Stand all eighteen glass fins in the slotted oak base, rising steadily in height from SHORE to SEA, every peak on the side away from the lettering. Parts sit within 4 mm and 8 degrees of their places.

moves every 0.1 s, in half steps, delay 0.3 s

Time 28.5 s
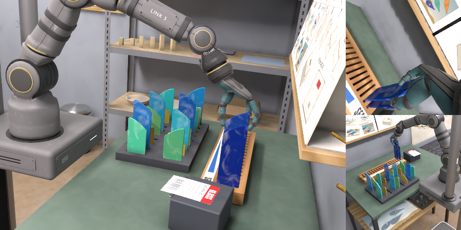C520 R544579457497598483599501487040t513511604i517552604m503573606e445509476

R499504498
R500506500
R500508500500498500500
R500508500
R500508500
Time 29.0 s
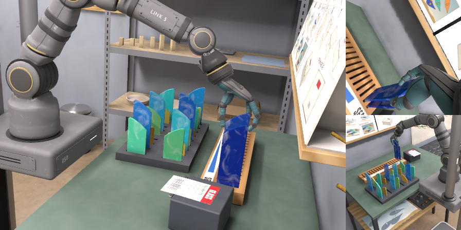C520 R544579457497598483599501487040t513511604i517552604m503573606e445509476

R500510500
R499510498
R500512497
R500510497
R500510497
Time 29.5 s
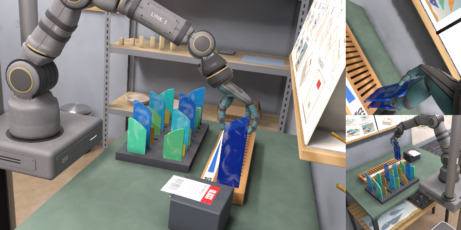C520 R544582457497598483599501488040t513511604i517552604m503573606e446509476

R499510498
R499512498
R499512498
R499510498
R499510498
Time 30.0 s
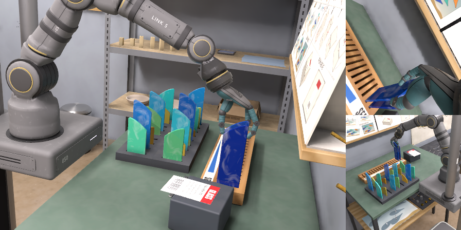C520 R544584457497598483599501488040t513511604i517552604m503573606e446510476

hold
R499504498
hold
hold
Rt499511499m500488498
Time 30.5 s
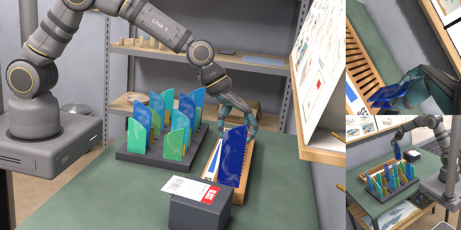C520 R544587457497598482599501488040t513511604i517552604m503573606e447510476

Rt500504500m500496500
R502502499t500499500i500501500m500501500
Rt500499500i500502500
Rt500498500i500503500m500502500
Rt500498500i500503500m500502500
Rt500495500i500508501m500505500
Rt500491500i500520502m500510500
Rt500493500i500520502m500507500
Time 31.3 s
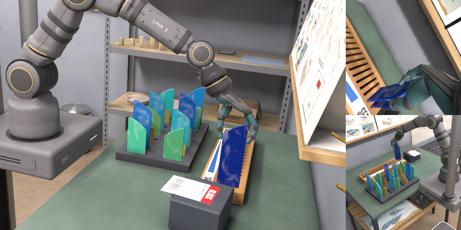C520 R544587457497598482599501488045t513508605i517555604m503575606e447510476

Ri500514500m500502499
R499498498t500498500i500508499m500500499
R502490499500498500500t500496500i500507500m500502500
R503480500500496500500i500505500m500501500
R506466508502488499500m500499500
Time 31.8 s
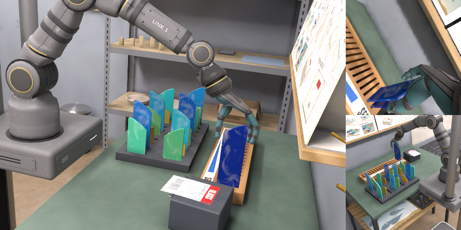C520 R544587457497598482599501488067t513500605i518576606m503583606e447510476

R504456516502476499500
R503450525500464500500
R502450533500454500500
R498452538500448500500
R495456541501444502500
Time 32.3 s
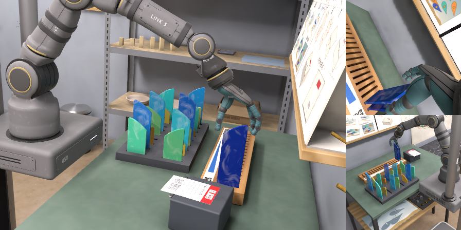C520 R545582458498598483600501495074t513496605i518582606m503583605e446509475

R490460541501444502500
R488462541500444500500
R482468540500444500500
R479472540500444500500
R478476541498444501500
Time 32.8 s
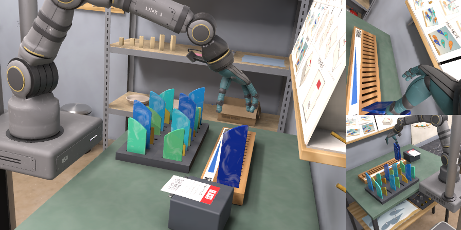C520 R544571468505598483593501537074t513496605i518582605m503583605e442508470

R476478539498444501500
R476480539498442501500
R476482539498444501500
R476486539497444500500
R478486541497444500500
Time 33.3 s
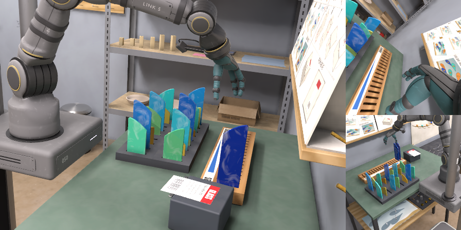C520 R539565477512598485569502573074t513496605i518582605m503583605e440508466

R479490540497444500500
R479490540497444500500
R479492540497444500500
R479494540497444500500
R478496538497444500500
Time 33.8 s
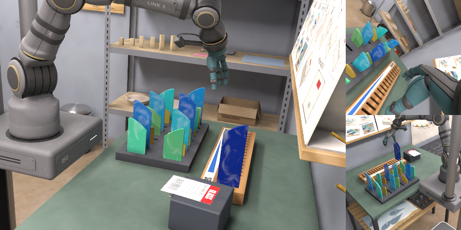C520 R534562486518598490532504595074t513496605i518582605m503583605e442510464

R479498540499444498500
R478500538499446498500
R478502538498446497500
R478504538498444497500
R478506538498444497500
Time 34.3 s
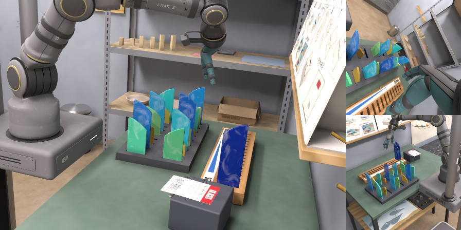C520 R529561495523597496489506599074t513496605i518582605m503583605e446513463

R478510538499444498500
R478512538499444498500
R479516540499444498500
R479518540500444497500
R481522538500444497500
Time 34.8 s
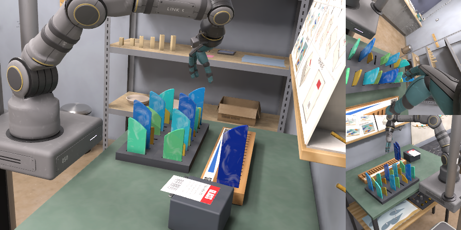C520 R524563504525597505449509585074t513496605i518582605m503583605e452516464

R482524537502444499500
R485528538500444500500
R490532537500446500500
R491536536500446500500
R494538533500448500500
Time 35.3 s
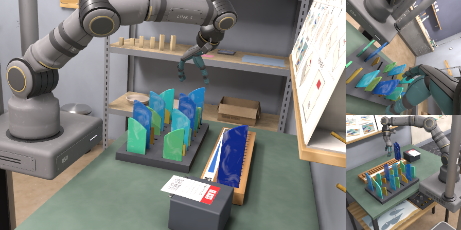C520 R520567513522596516417509556074t513496605i518582605m503583605e458521468

R495540528500456500500
R498538521500464500500
R498530514500476500500
R500522507499486498500
R500512503
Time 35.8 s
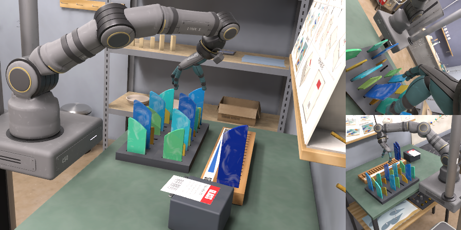C520 R518575521515596522403510523074t513496605i518582605m503583605e466529475

hold
R499500498
hold
hold
R499506498
R500518500
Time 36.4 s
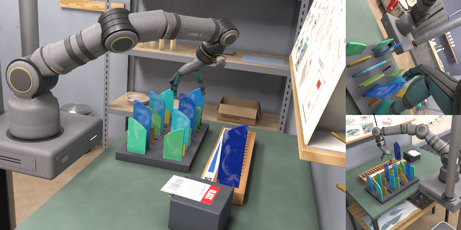C520 R518580523513596523401510511074t513496605i518582605m503583605e468531477

R502534499502500499500
R502548499
R500548497
R499540498t500503500i500498500m500497500
R499526498t500505500i500496500m500495500
R499514498i500496500m500495500
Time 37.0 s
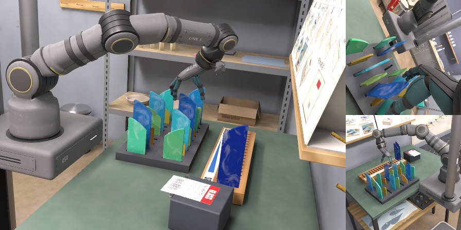C520 R518585523513596524401511512074t513496605i518582605m503583605e469532476

Rt500502500i500498500m501500500
Rt500505500i500498500m500498500
Rt500502500m500498500
Rt500506500i500493500m500492500
Rt500510500i500489500m500488500
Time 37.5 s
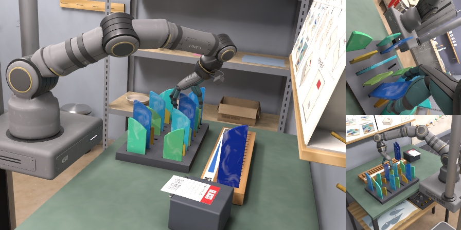C520 R518591523513596524401511511065t513501605i517578606m504579605e469534475

Rt500511500i500489500m500489500
Rt500501500i500501500m500501500
Rt500507500i500501500m500499499
Rt500513499i500497500m500496499
Rt500514499i500494500m500494499
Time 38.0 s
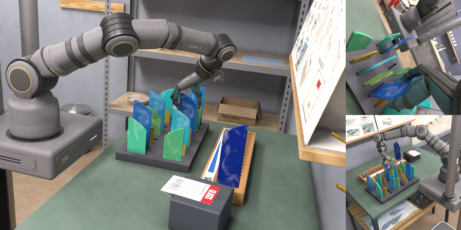C520 R518591523513596524401511511049t513507605i517567606m503572606e469534475

R499500498t500515498i500491499m501489499
Rt500515497i500492498m501486498
Rm501485498
Rt499515498
Ri500499500
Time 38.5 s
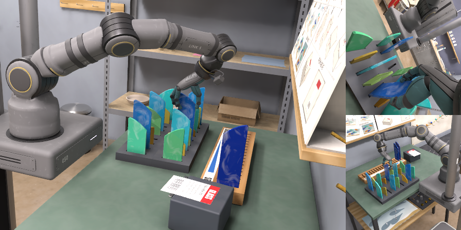C520 R518591523513596524401511512044t514512605i517561605m503574605e469534475

hold
R499498498
R499490498
R499480498
R500470497
R500464497500502500500
R505466494500510500500
R510470490501520502500
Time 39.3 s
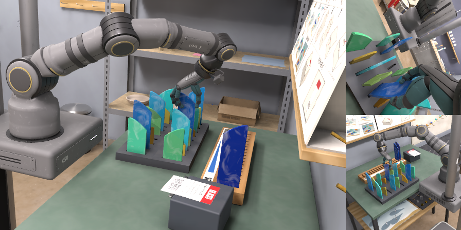C520 R518590523513596524401511512042t514512605i517557604m503574606e469533475

R517478483501532502500
R521486478500542500500
R523492471500550500500
R522494469500554500500
R524496468501554502500
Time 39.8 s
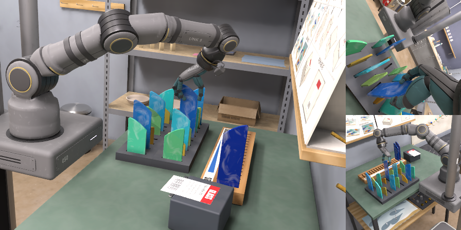C520 R520583522515596523403510522042t514512605i517557604m503574606e468532475

R521496468501554502500
R520496466500556500500
R519496464502556499500
R516494464502556499500
R516494464502554499500
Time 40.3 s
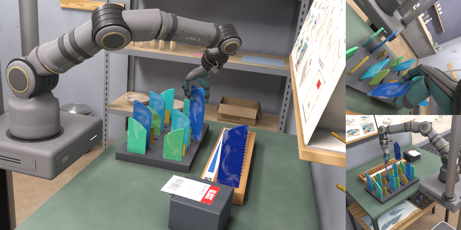C520 R525582516522596516417510554042t514512605i517557604m503574606e465528469

R515496462500554500500
R513496463500554500500
R512496462501556502500
R514496461502556499500
R512496459502554499500t498514498
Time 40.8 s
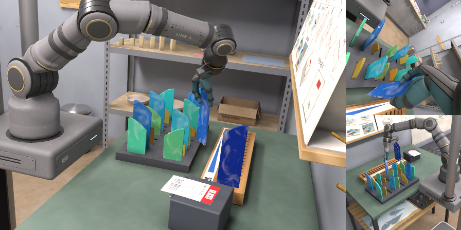C520 R529582508526596506447509584042t514512605i517557604m503574606e458522463

R512496462502554499500
R512496462500554500500
R512496462500556500500
R512496462500556500500
R512496459500554500500
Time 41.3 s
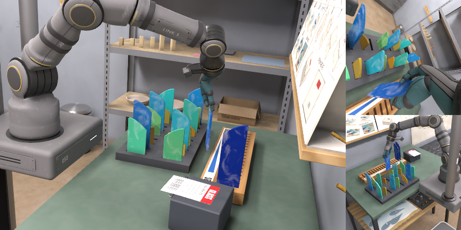C520 R533581499526596494491509599042t513512605i517557604m503574606e451516462

R514496461502554499500
R514496461502554499500
R514498461500556500500
R514498461500556500500
R515498462500554500500
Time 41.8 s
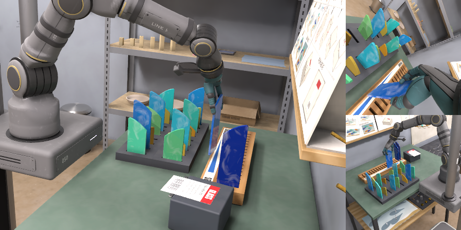C520 R536581490521596484533508594042t513512605i517557604m503574606e445512464

R514496461500554500500
R514496461499554498500
R514496461499556498500
R515496460499556498500
R515498460500556500500
